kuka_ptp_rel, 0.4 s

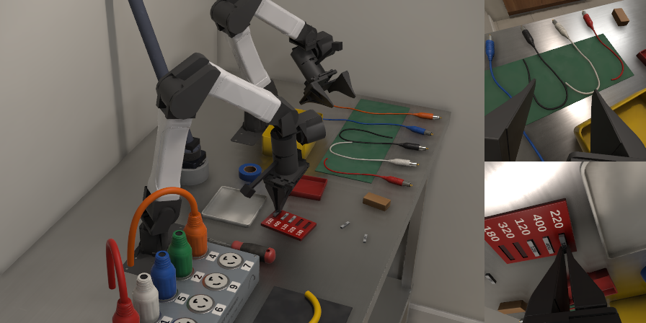R joints 47 11 114 46 84 -30, 271 -78 26, 4 18 -98, -98 21 0, 5. L joints -56 -23 149 47 37 94, 291 350 113, 71 -39 -59, -53 -85 -8, 75. Camera 787 -1552 1111, -32 79 -52, 92 39 1

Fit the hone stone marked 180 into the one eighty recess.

R: PTP_REL {A1 -4.41, A2 3.36, A3 -6.87, A4 3.95, A5 -0.62, A6 -4.84}
R: GRIP(3.5)
